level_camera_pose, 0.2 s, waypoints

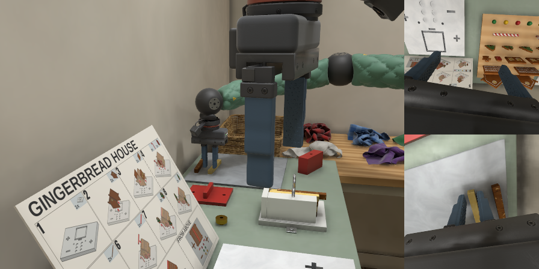R 19 410 1182, 0 100 0, -95 0 32, 22. L 71 106 340, 0 100 0, -43 0 -90, 110. Base. Camera 453, 0 25 97, 100 2 0
R505603545500600500405500532022 L518527335500600500457500410110 B500500500

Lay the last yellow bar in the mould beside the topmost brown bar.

R505606545500600500405500532022
